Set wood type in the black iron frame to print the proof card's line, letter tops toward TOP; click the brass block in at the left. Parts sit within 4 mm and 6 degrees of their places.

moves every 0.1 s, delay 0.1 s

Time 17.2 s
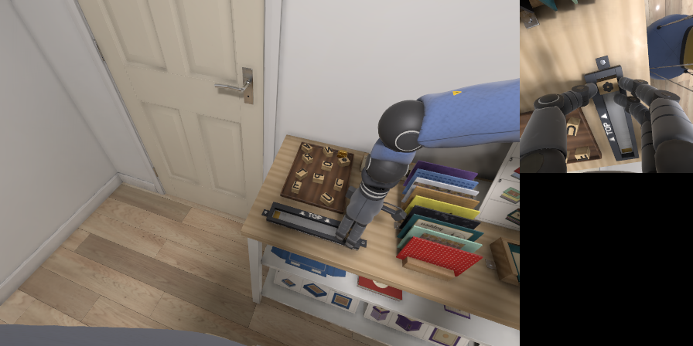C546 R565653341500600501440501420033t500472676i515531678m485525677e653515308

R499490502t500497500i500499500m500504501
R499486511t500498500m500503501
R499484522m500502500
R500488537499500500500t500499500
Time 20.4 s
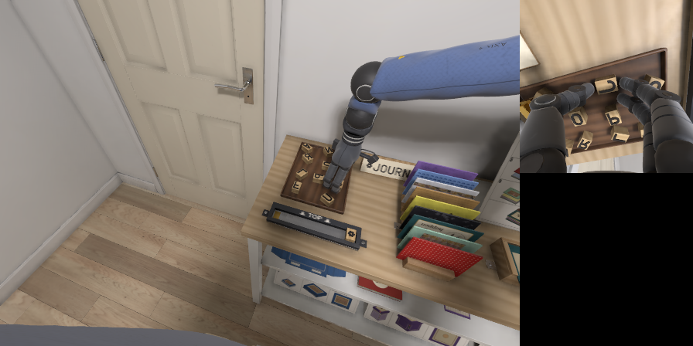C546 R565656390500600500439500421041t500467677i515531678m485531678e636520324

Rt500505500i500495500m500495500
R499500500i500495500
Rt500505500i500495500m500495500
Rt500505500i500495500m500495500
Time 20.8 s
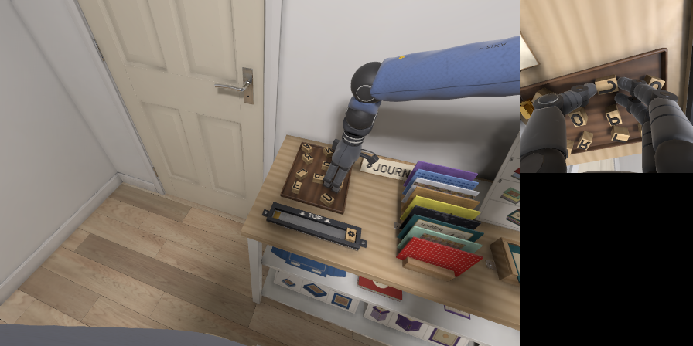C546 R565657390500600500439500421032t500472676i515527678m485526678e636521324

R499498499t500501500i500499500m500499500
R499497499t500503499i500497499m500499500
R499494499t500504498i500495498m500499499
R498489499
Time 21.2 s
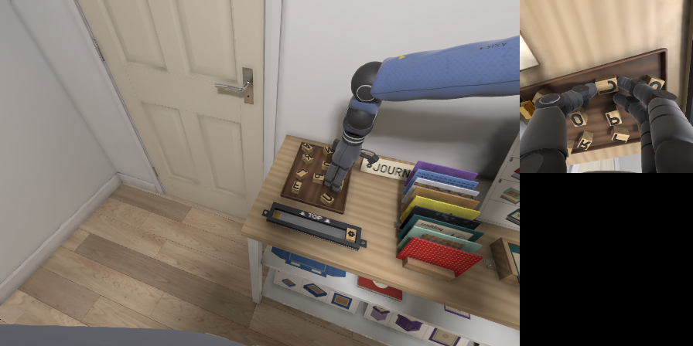C546 R565656390500600500439500421029t500473677i515527679m485524678e636520324

R498483498t500506498i500493498m500497499e498488498
R498478495t500505499e499485496
R496478485
R494484472
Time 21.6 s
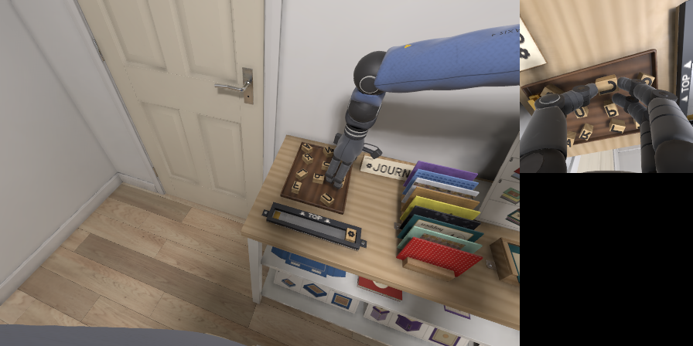C546 R565649388500600500439500421027t500474676i515527678m485521677e637515322

R492490459500499500500
R490496448499498500500e514497487
R488499443499498500500e514497487
R487499442499498500500e513498488
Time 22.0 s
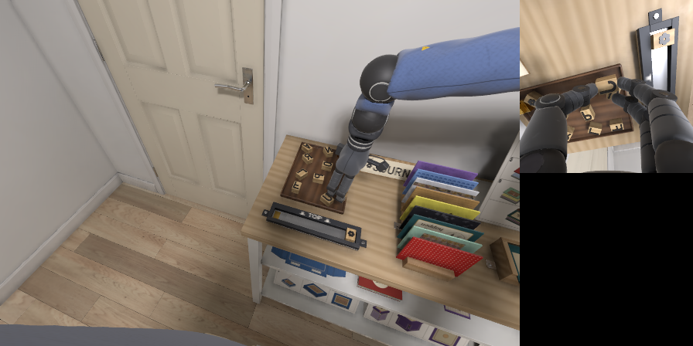C546 R562646372500600500440500420027t500474676i515527678m485521677e643512316

R489500448e511500490
R491502455499499500500
R493504466499499500500
R494505478499499500500
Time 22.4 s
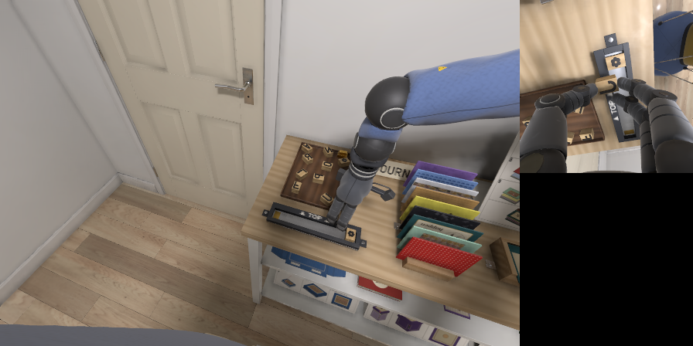C546 R559647348500600501442500419027t500474676i515527678m485521677e647511312

R496504488
R498502495
hold
R498500499
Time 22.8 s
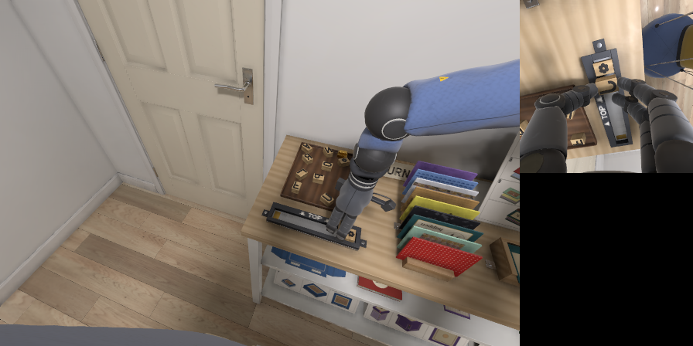C546 R558649343500600500442500418027t500474676i515527678m485521677e648513312

hold
hold
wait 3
R499502500
R498506501500502500500
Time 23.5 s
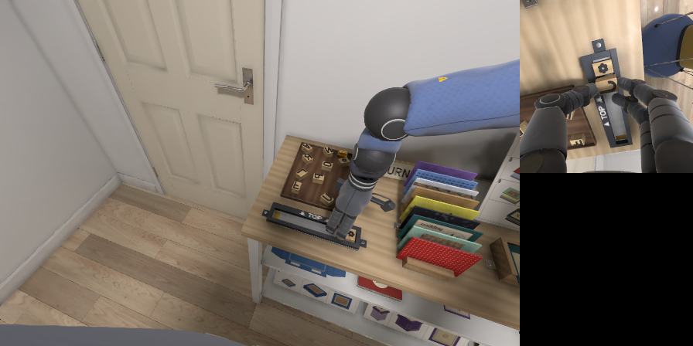C546 R558649343500600500442500418027t500474676i515527678m485521677e648513312

R498507501
R498507500
R499506499
R500505499
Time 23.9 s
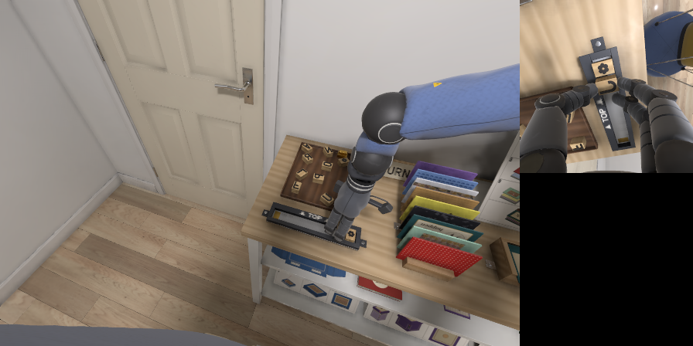C546 R557652344500600499441499420027t500474676i515527678m485521677e648516313

R503503498
R505501497e505500495
R504499497
hold
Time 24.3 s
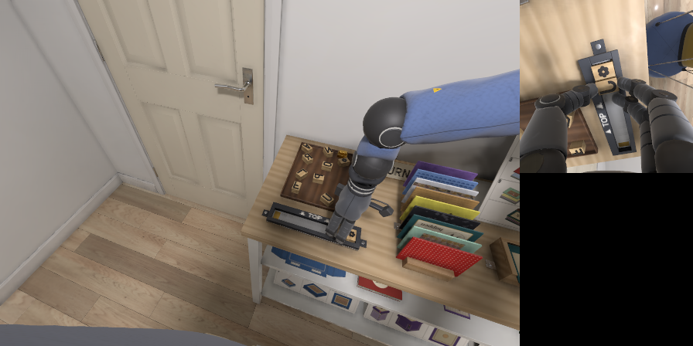C546 R559654343500600499441499419027t500474676i515527678m485521677e649517313

hold
hold
R499500500t500503499i500495499
Rt500501500i500498500
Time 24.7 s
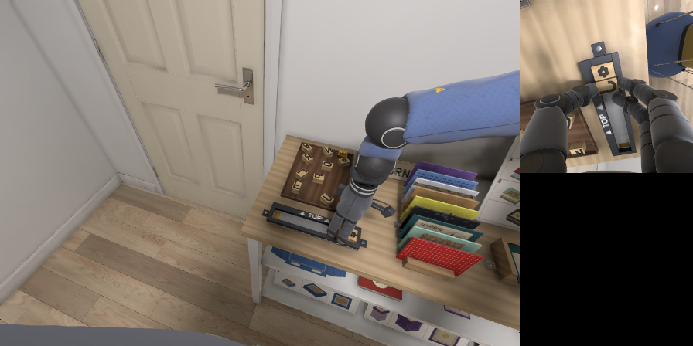C546 R559654343500600500441499419027t500474676i515527678m485521677e649516312

Rt500499500i500501500m500501500
R499498499t500498500i500502500m500503500
R499497499t500496500i500503500m500504500
R499496499t500495500i500504500m500505500
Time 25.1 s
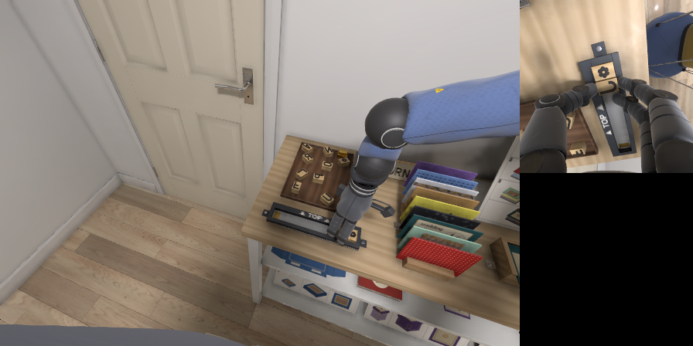C546 R559654343500600500441499419029t500473677i515528679m485521677e649516313

R499494500t500495500m500507501
R499491502500499499500i500501499m500506501
R499486509500494499500m500505501
R499484520500489500500
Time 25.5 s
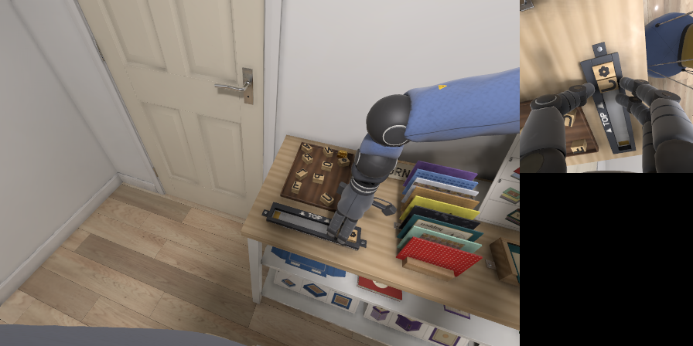C546 R559652343500600500441500419040t500468677i515532679m485528678e649515312

R499488535500481500500
R499493547500474500500e485493511
R500497557500469500500e478493516
R500498562501466500500e474495519
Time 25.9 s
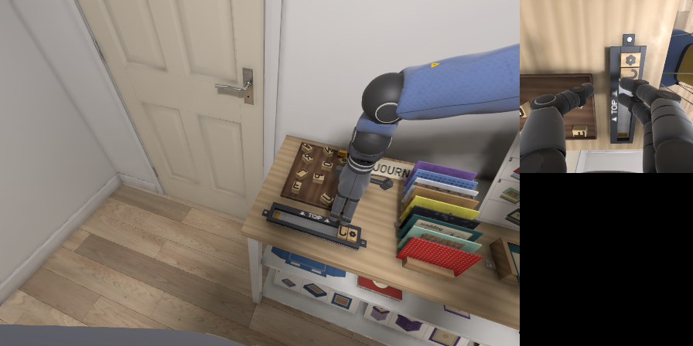C546 R559647358500600499465499406041t500467677i515531678m485531678e644511315

R499499563501464500500e473496520
R500498561501465500500e471497520
R500499558502465500500e469497520
R500499553502465500500e469497519
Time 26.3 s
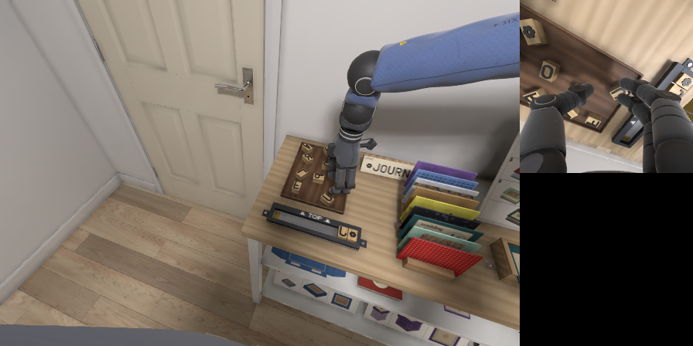C546 R559647381500600499511499401041t500467677i515531678m485531678e631508323

R499499545502465500500e471497517
R499501535502467500500e474498514
R499502525502471500500
R500504516501477500500
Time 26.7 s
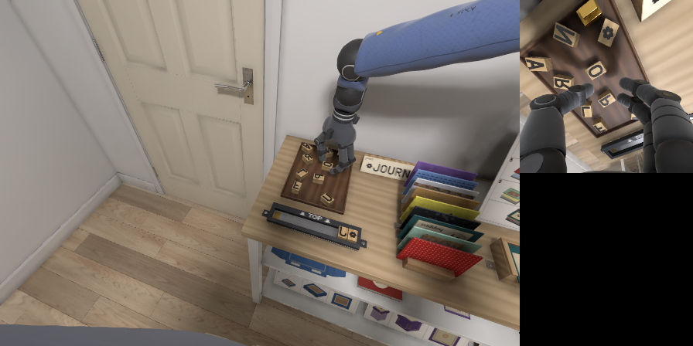C546 R559647404500600499564499423041t500467677i515531678m485531678e618506330

R500504509501486500500
R499503503501493500500
hold
hold
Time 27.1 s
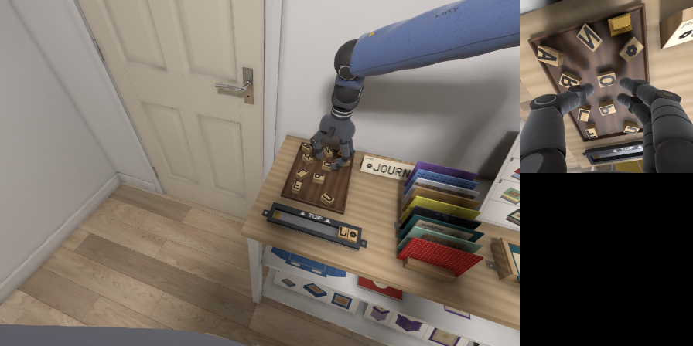C546 R559649409500600500580500441041t500467677i515531678m485531678e614505332

hold
hold
hold
hold
R499504499
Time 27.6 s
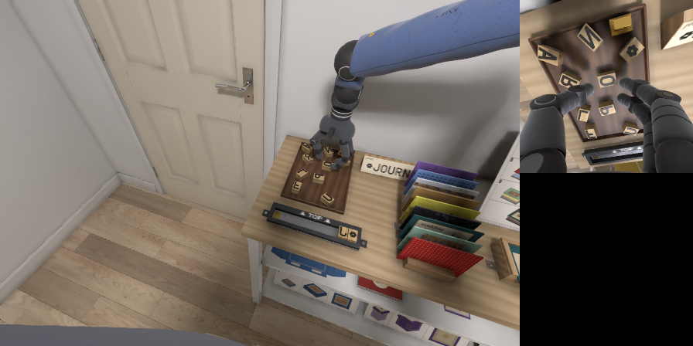C546 R559649409500600500581500441041t500467677i515531678m485531678e614505332

R499510499
R499513499
R499512500e503518505
R499509500e506520504
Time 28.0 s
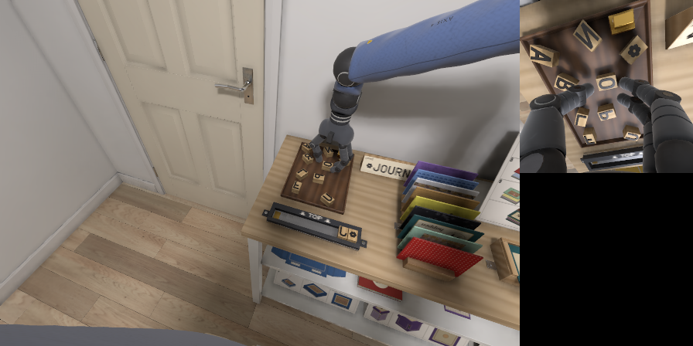C546 R559654409500600500581500441041t500467677i515531678m485531678e614508333

R499506499e506516502
Re503511502
hold
hold
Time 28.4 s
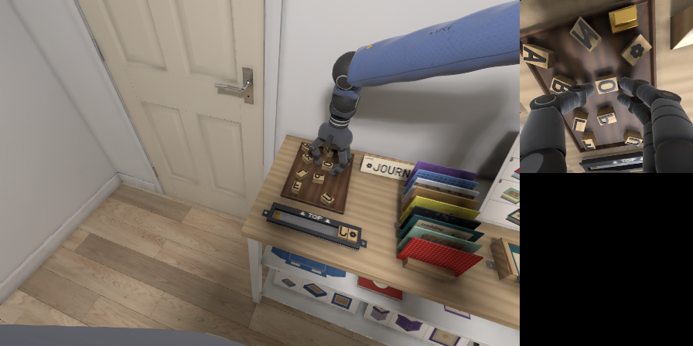C546 R559656409500600500581500441041t500467677i515531678m485531678e616513333

hold
R499500500t500505500i500492500m500495500
Ri500490500
Rt500505500i500495500
Rt500501500m500495500
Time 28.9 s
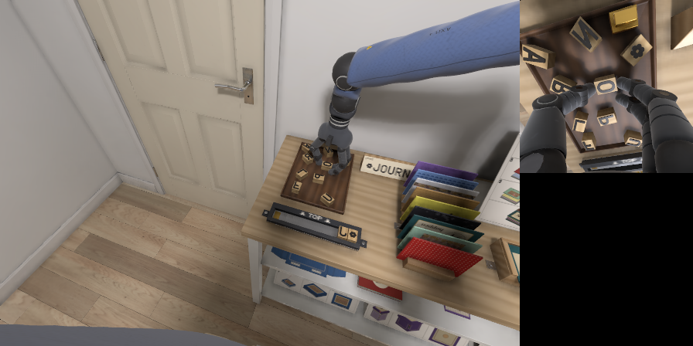C546 R559657409500600500581500441032t500471677i515525678m485527678e617514333

R499498499i500501500m500495500
R499497499t500503499i500496499m500499499
R499493499t500506498i500494498m500498499
R499489499
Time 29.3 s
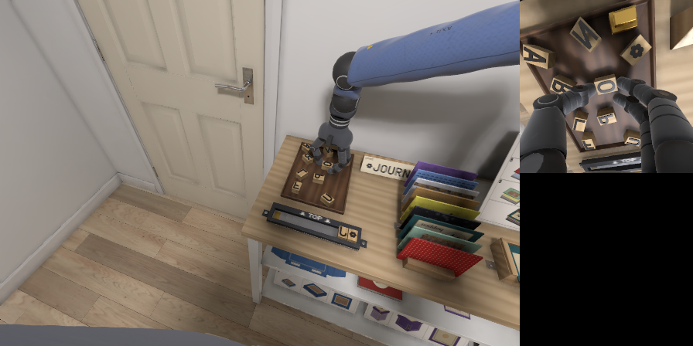C546 R559656409500600500581500441030t500472677i515526678m485523677e617514333

R498483498500501500500i500494499
R497479495500503500500
R497480485500508499500t500504499
R496484474500515499500i500493498
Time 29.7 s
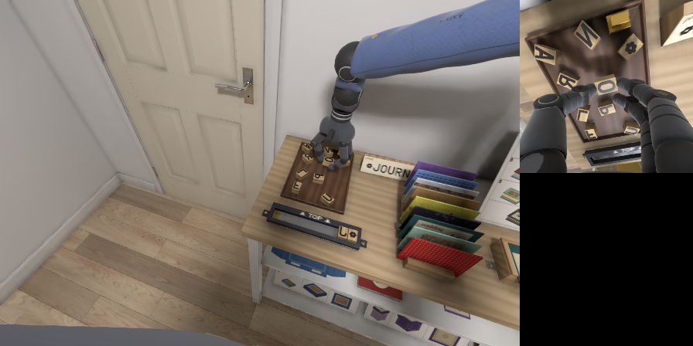C547 R559649408500600501578501438028t500473676i515525678m485522677e618510331

R494491460500522500500
R492496450499528500500e527504485
R491499444499532500500e526505485
R490499441499533500500
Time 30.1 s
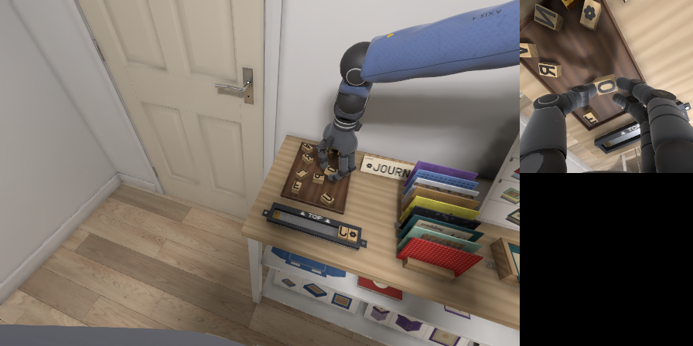C546 R557646390500600501552501414028t500473676i515525678m485522677e627508325

R489499441499533500500
R490500442499534500500
R491500447499534500500e519508489
R492500452498533500500e515506491
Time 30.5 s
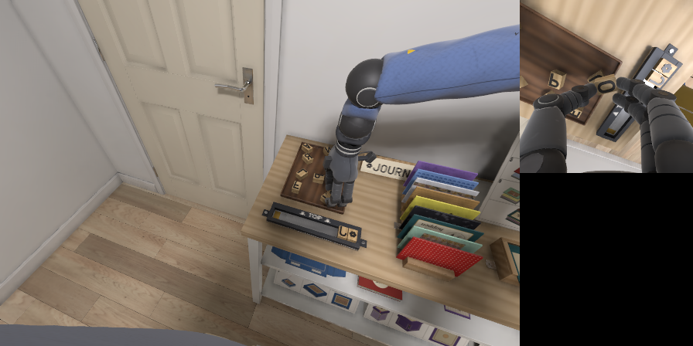C546 R554646365500600502504502400028t500473676i515525678m485522677e638511319

R493501459498533500500e511508494
R494502468499531500500e511510495
R495503477499527500500e508510497
R497505484499521500500e505509499
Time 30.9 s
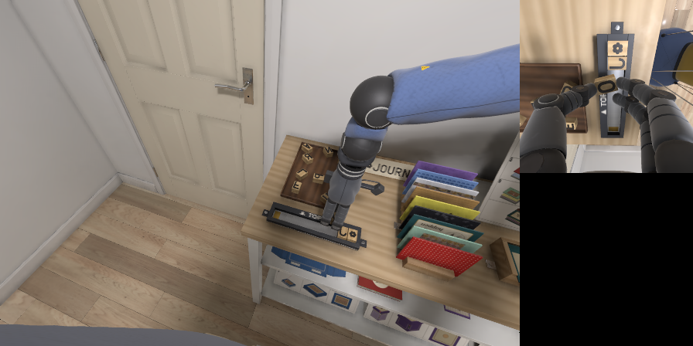C546 R552646349500600501457501410028t500473676i515525678m485522677e643514317

R498504491499513500500
R498503497499506500500
R498501499
hold
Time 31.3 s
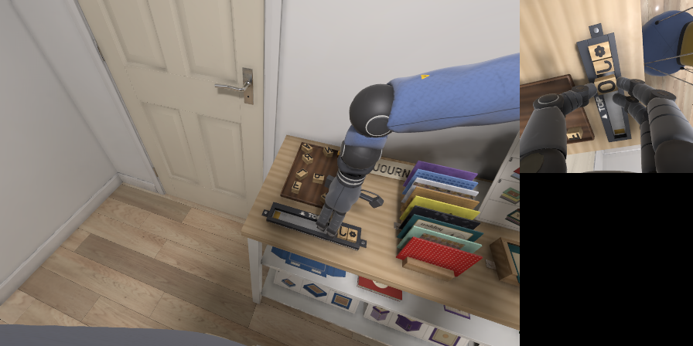C546 R552648345500600500443500418028t500473676i515525678m485522677e644516317

R499499499500500500500
hold
R499499500
hold
hold
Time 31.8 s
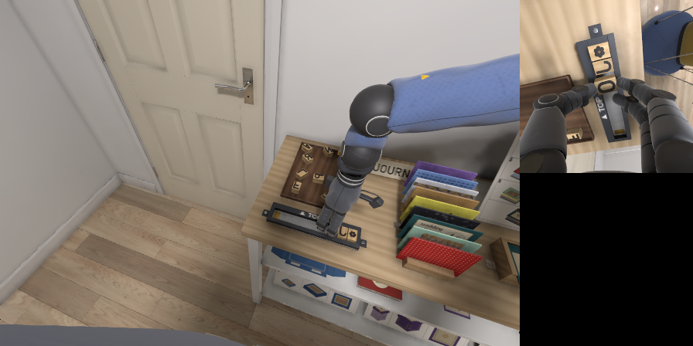C546 R552649345500600500442500418028t500473676i515525678m485522677e644516317

hold
R499502499500502500500
R499506499500504500500
R499508499
R499507500
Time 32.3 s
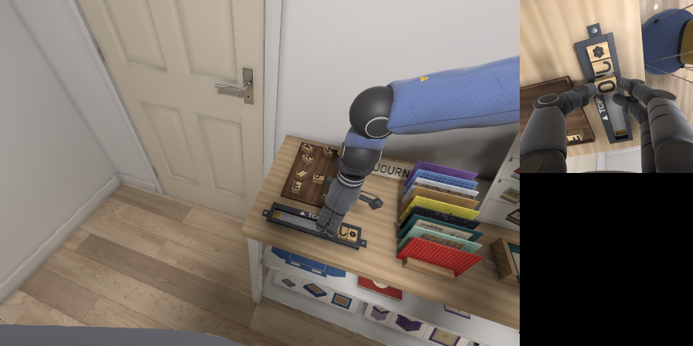C546 R552650345500600499440500420028t500473676i515525678m485522677e645518317

R499506500
R499505499
R501503498
R502501498501500500500
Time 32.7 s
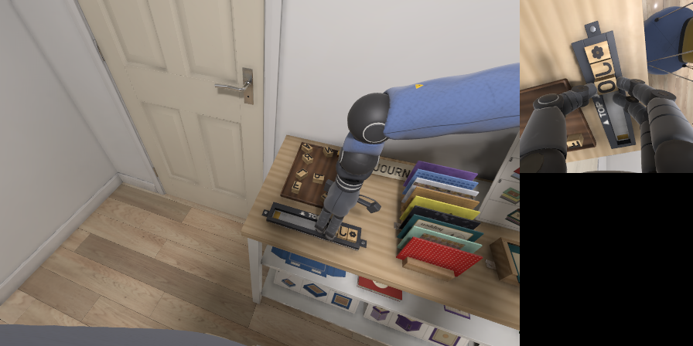C546 R552653345500600499440500420028t500473676i515525678m485522677e645520318

R502500499
R500499499
hold
hold
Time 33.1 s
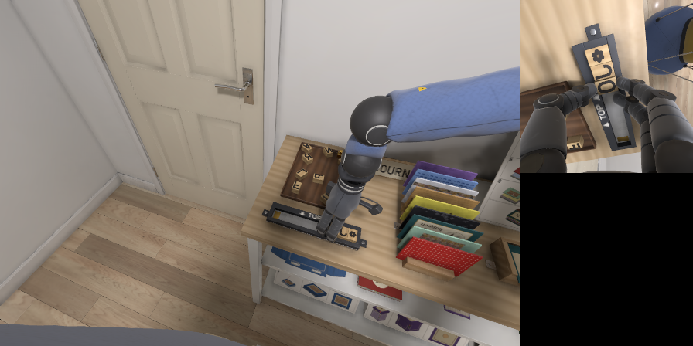C546 R553654345500600500440500420028t500473676i515525678m485522677e646521317

R499499500t500503500i500494499
Rt500501500i500498500
Rt500499500i500501500m500501500
Rt500498500i500502500m500503500
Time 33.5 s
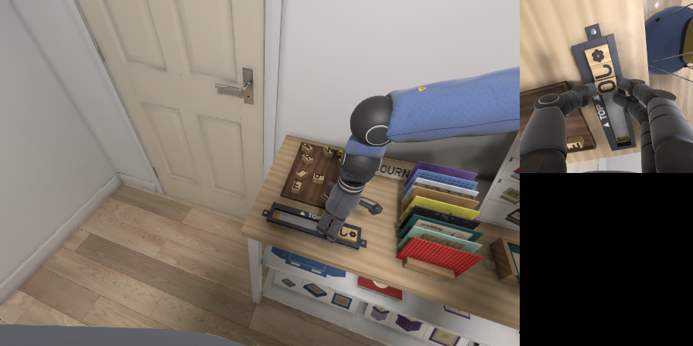C546 R553654345500600500440500420029t500473676i515526679m485522677e646521317

R499498499t500496499i500503499m500504500
R499496499t500496500i500504500m500505500
R499493500i500504500m500505500
R499490501500499500500i500503500m500505501
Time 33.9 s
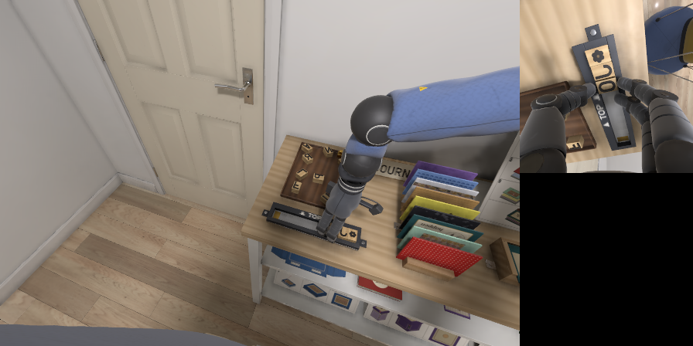C546 R553653345500600500440500420035t500469676i515529678m485525677e646521317

R499486505500494500500
R499484510500488499500m500503501e496487499
R499488518500480499500t500499500e493487502
R499493524500472500500e492490503
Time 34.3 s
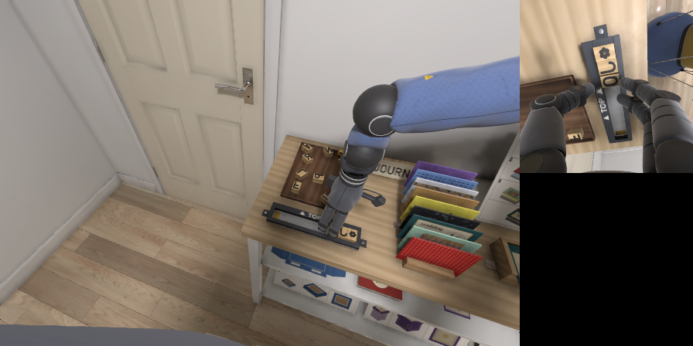C546 R553648347500600500447500415040t500468676i515531678m485530678e645516316

R499497529500467500500
R499498531500465500500
R499499530500465500500
R500501529501467500500e487495508
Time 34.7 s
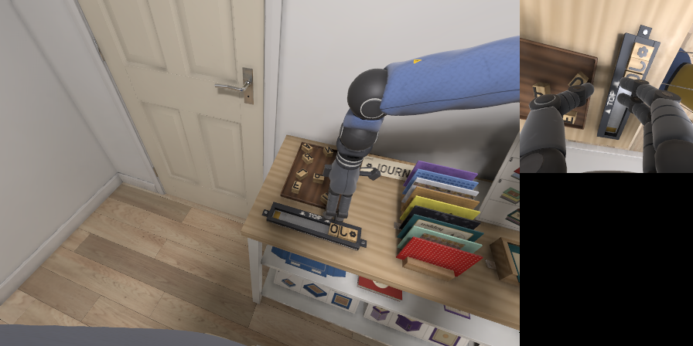C546 R553647359500600500491500400042t500467676i515532678m485531678e640512318

R499503525501471500500
R499504520501476500500
R499504512501485500500
R500502505501493500500
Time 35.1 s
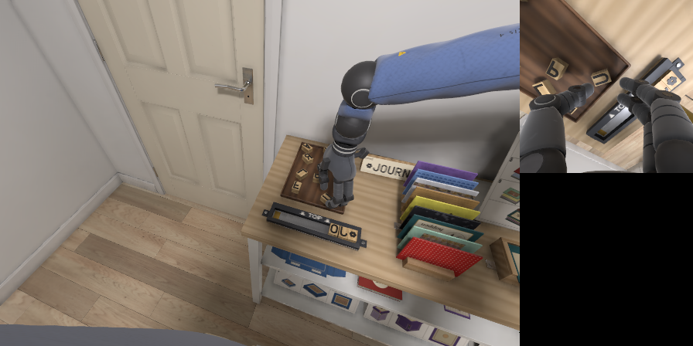C546 R553648370500600500535500406042t500467676i515532678m485531678e635511322

R499500501
hold
hold
hold
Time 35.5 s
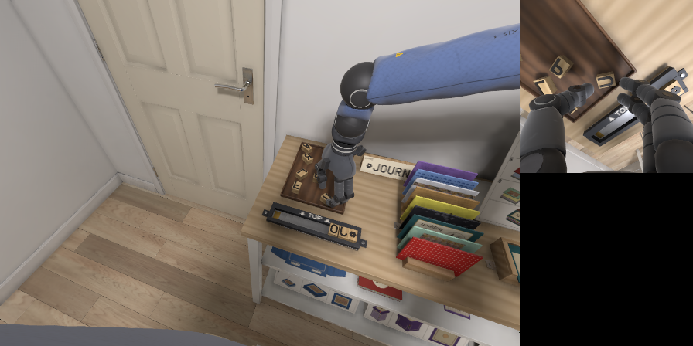C546 R553649372500600500541500409042t500467676i515532678m485531678e635511322

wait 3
R498504500
R497509501
R497513500
R498512500500500499500
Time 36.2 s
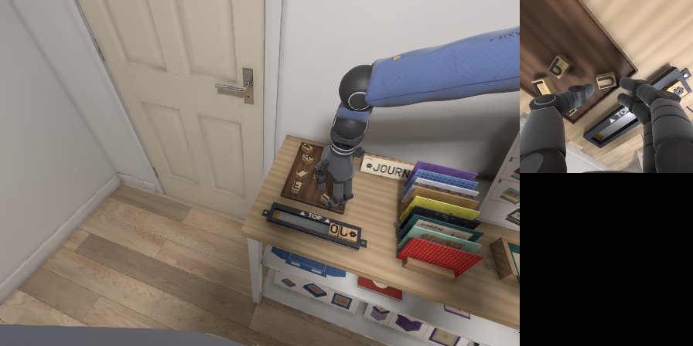C546 R553651372500600500540500409042t500467676i515532678m485531678e634513323

R499507500
R499501499500500500500
hold
R499499499
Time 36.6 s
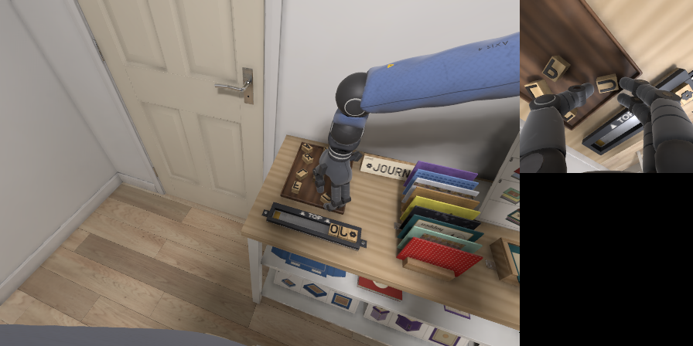C546 R552655372500600500540500409042t500467676i515532678m485531678e634515324

Rt500504500i500495500m500496500
Rm500495500
R498500500t500504500i500494500m500495500
Rt500504500i500495500m500495500
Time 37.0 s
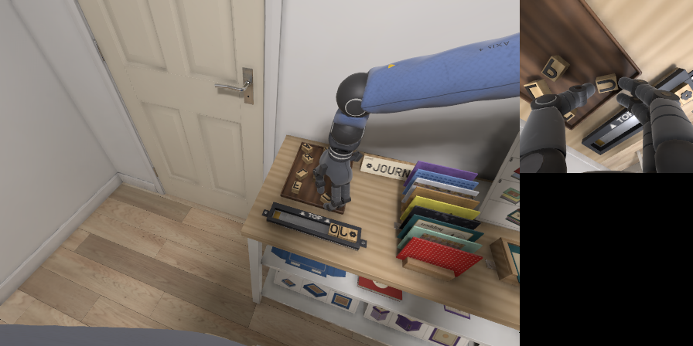C546 R552655372500600500540500409036t500470676i515529678m485528678e634515324

Rt500501500i500498500m500499500
R500499501t500503499i500498499m500498499
R502499503t500503499i500497499m500498499
R503499506
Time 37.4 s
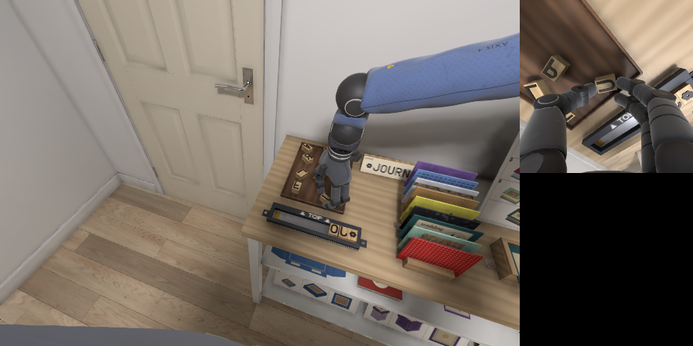C546 R552655373500600500540500409031t500472676i515526678m485525678e634516324

R504499509
R505499510t500502500
R505499509e498499501
R504499507
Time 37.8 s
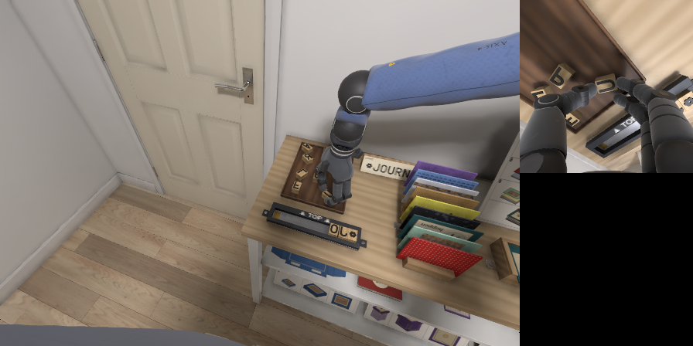C546 R555655376500600500540500409029t500473676i515525678m485523677e634516324

R502499505
R500499503
hold
hold
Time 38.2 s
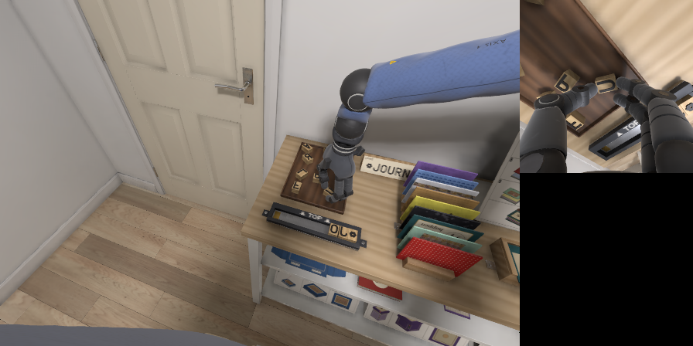C546 R556655379500600500540500409029t500473676i515526678m485523677e633515324

R499499499
hold
R499498499t500501500i500499500
Rt500499500i500501500m500501500
Rt500498500i500502500m500503500
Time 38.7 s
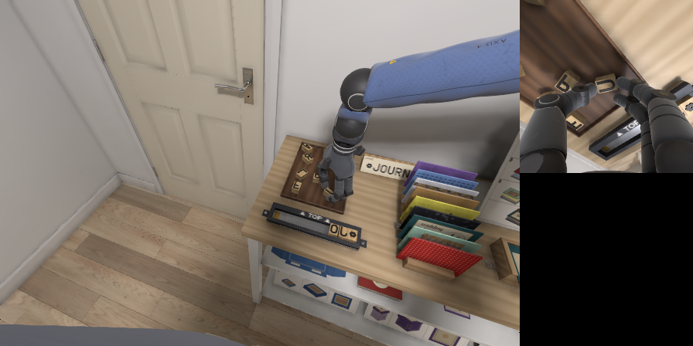C546 R556655379500600500540500409029t500473676i515526678m485523677e633515324

R499500500t500496500i500504500m500504500
R499502500t500495500i500505500m500505500
R498503499t500497500m500505500
Rt500498500
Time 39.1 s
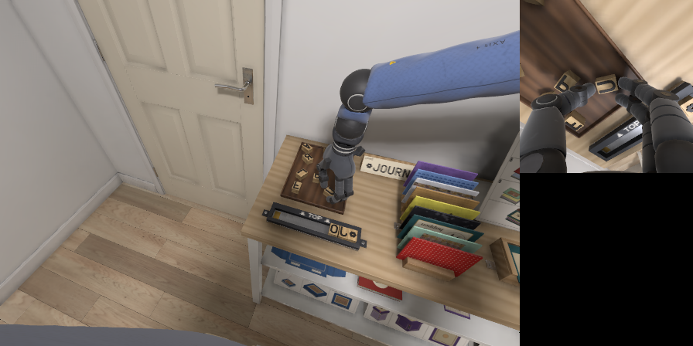C546 R556656379500600500540500409037t500469676i515530678m485528677e633515324

Rm500503501
hold
R499499500
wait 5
R499499499t500505500i500494500m500495500
R499500499
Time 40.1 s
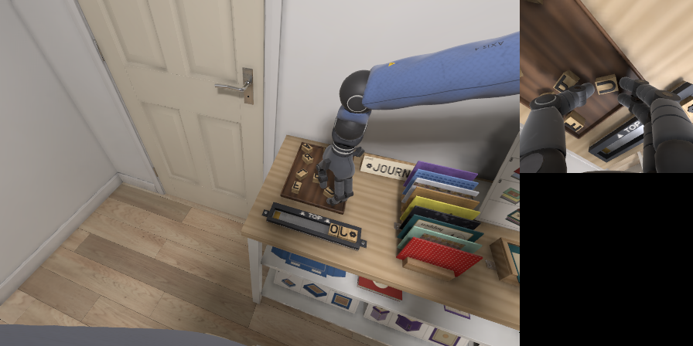C546 R556656379500600500540500409041t500468676i515532678m485531678e633516325

Ri500494500m500495500
Rt500505500i500494500m500495500
R499498500t500499500i500499500m500495500
R499496500t500503499i500497499m500498499
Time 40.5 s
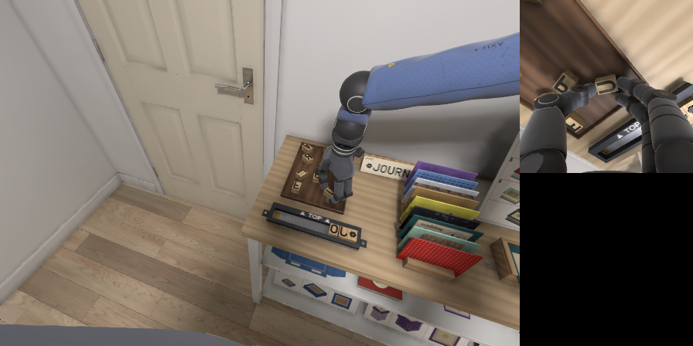C546 R556657379500600500540500409031t500472677i515526679m485526678e633516325

R499494500t500505498i500495498m500498499
R498490499500501500500
R498483498t500506498i500494498m500498499
R498478496500503500500t500505499
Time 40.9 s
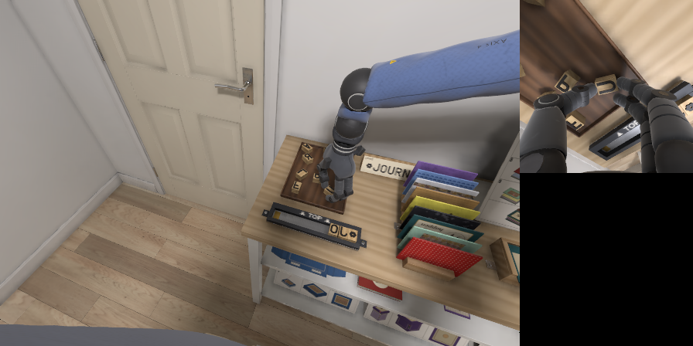C546 R556654379500600500540500408029t500473676i515526678m485523677e634515324

R496479490500509500500
R493484483500516500500
R490491476499522500500
R488497470499527500500e506504497
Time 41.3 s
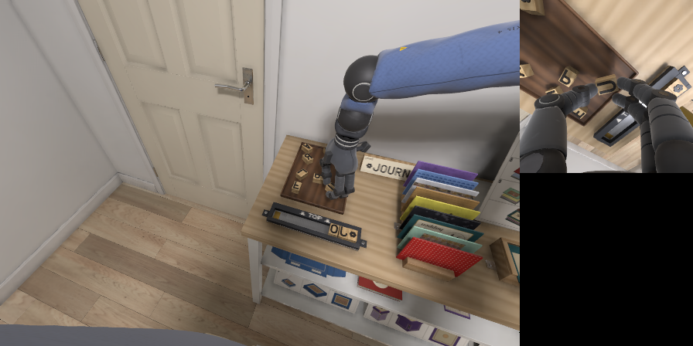C546 R555646375500600501527501404027t500474676i515526678m485521677e636511321

R488499466499531499500
R487499464500533499500
R487500465500532500500
R488501468499530500500
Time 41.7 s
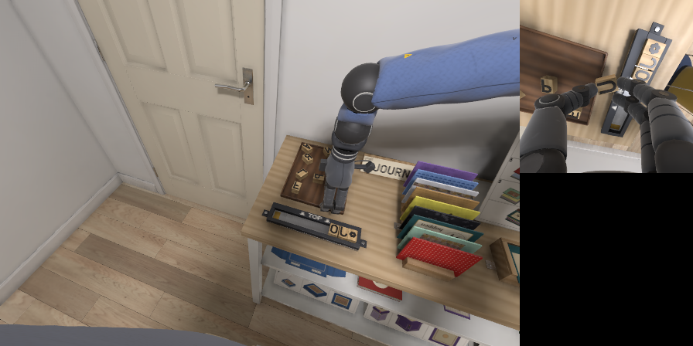C546 R550646360500600500483501401027t500474676i515526678m485521677e639513320

R489504473499526500500e502509501
R491505480499520500500e502508501
R494504487499512500500e501507501
R497503494500506500500
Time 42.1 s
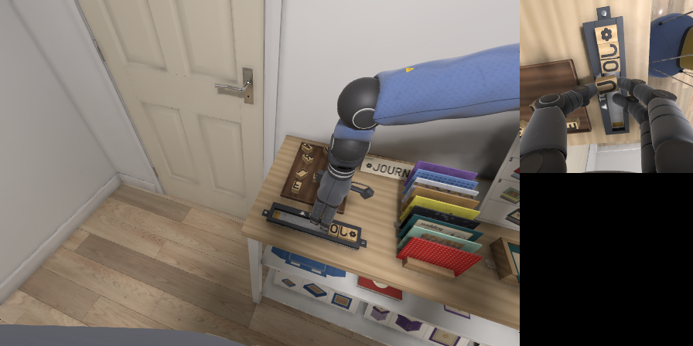C546 R547647349500600500447500415027t500474676i515526678m485521677e640517320

hold
hold
hold
hold
